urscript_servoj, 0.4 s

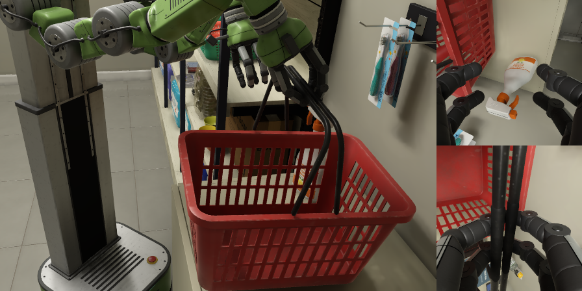R joints 1 68 32 25 57 -116 -3, 794 -135 1301, 49 30 -82, 54 63 56, 0, tips 18 -7 146, 18 2 146, -18 1 145, -18 -8 147. L joints -15 1 82 59 66 -155 38, 571 69 1205, 44 -12 -89, -63 66 -40, 59, tips 18 37 147, 18 -38 146, -18 -38 147, -18 37 147. Torso joints 775. Camera 1014 -824 1604, -44 73 -52, 84 54 5
servoj([0.0217, 1.1914, 0.5553, 0.4363, 0.9919, -2.0179, -0.0449]) # right
rq_move(255) # right
set_thumb([0.018, -0.007, 0.146]) # right
set_index([0.018, 0.002, 0.146]) # right
set_middle([-0.018, 0.001, 0.145]) # right
set_ring([-0.018, -0.008, 0.147]) # right
servoj([-0.2565, 0.0177, 1.4372, 1.0367, 1.1578, -2.7075, 0.6555]) # left
rq_move(135) # left
set_thumb([0.018, 0.037, 0.147]) # left
set_index([0.018, -0.038, 0.146]) # left
set_middle([-0.018, -0.038, 0.147]) # left
set_ring([-0.018, 0.037, 0.147]) # left
set_torso([0.775])

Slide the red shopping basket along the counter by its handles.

servoj([-0.0568, 1.0330, 0.7157, 0.5209, 0.8783, -2.0618, 0.1306]) # right
set_thumb([0.018, 0.025, 0.123]) # right
set_index([0.018, -0.042, 0.106]) # right
set_middle([-0.018, -0.041, 0.107]) # right
set_ring([-0.018, 0.039, 0.107]) # right
servoj([-0.2555, 0.0119, 1.4405, 1.0400, 1.1588, -2.7083, 0.6555]) # left
set_index([0.018, -0.038, 0.147]) # left
set_middle([-0.018, -0.037, 0.147]) # left
set_ring([-0.018, 0.038, 0.147]) # left
